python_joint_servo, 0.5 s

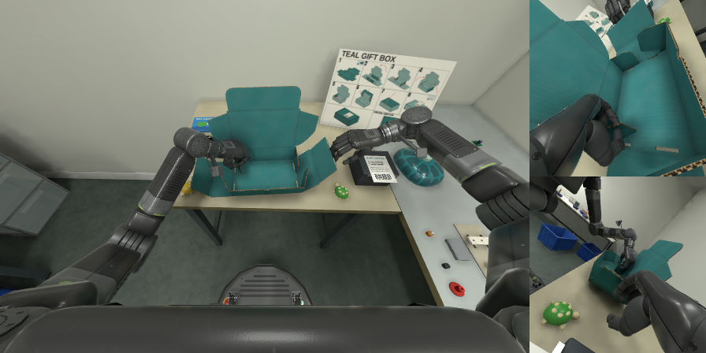R joints 63 53 -64 67 135 -82 -91, 484 -262 90, -3 42 -91, -6 91 42, 34, tips 14 22 124, 21 72 125, 4 72 125, -12 72 122, -27 75 110. L joints 33 21 -26 101 47 -76 -25, 504 93 38, 14 -3 -99, -53 84 -10, 0, tips 16 -36 106, 19 -49 108, 6 -46 60, -10 -43 56, -22 -42 51. Torso joints 277. Base. Head 0 52. Camera 90 -2 556, 57 0 -82, 0 -100 0
right.servo_j([1.101, 0.919, -1.109, 1.167, 2.360, -1.427, -1.592])
right.gripper.move(0.034)
right.move_thumb(0.014, 0.022, 0.124)
right.move_index(0.021, 0.072, 0.125)
right.move_middle(0.004, 0.072, 0.125)
right.move_ring(-0.012, 0.072, 0.122)
right.move_little(-0.027, 0.075, 0.110)
left.servo_j([0.579, 0.372, -0.460, 1.764, 0.828, -1.330, -0.441])
left.gripper.move(0.000)
left.move_thumb(0.016, -0.036, 0.106)
left.move_index(0.019, -0.049, 0.108)
left.move_middle(0.006, -0.046, 0.060)
left.move_ring(-0.010, -0.043, 0.056)
left.move_little(-0.022, -0.042, 0.051)
torso.move(0.277)
base.move(0.000, 0.000, 0.000)
head.move(0.002, 0.908)

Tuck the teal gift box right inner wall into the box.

right.servo_j([1.018, 0.868, -1.044, 1.210, 2.454, -1.367, -1.599])
right.move_thumb(0.015, 0.022, 0.124)
right.move_index(0.021, 0.072, 0.126)
right.move_middle(0.005, 0.072, 0.125)
right.move_little(-0.027, 0.074, 0.110)
left.servo_j([0.569, 0.369, -0.463, 1.741, 0.836, -1.324, -0.450])
left.move_thumb(0.020, -0.054, 0.095)
left.move_index(0.024, -0.034, 0.095)
left.move_middle(0.006, -0.045, 0.063)
left.move_ring(-0.010, -0.042, 0.056)
